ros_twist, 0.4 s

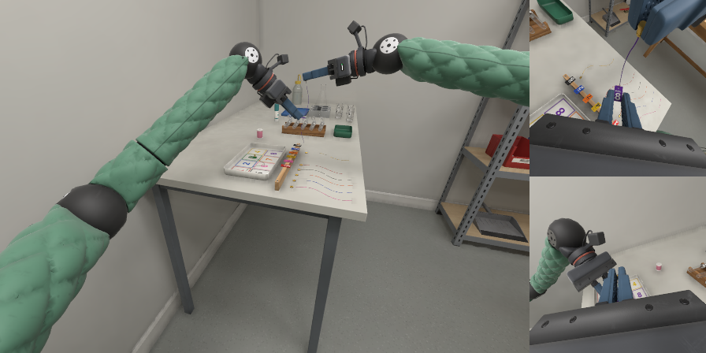R 778 -423 285, 72 64 -26, 66 -75 0, 5. L 773 -390 180, -15 -70 -70, -99 12 10, 14. Camera 145 -40 344, 82 -32 -47, -37 -93 0

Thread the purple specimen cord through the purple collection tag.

right_twist: {linear: {x: -0.001, y: -0.003, z: -0.030}, angular: {x: 0.08, y: -0.08, z: 0.00}}
right_gripper: {position: 0.005}
left_twist: {linear: {x: 0.021, y: -0.046, z: 0.031}, angular: {x: 0.15, y: 0.07, z: -0.02}}
left_gripper: {position: 0.011}
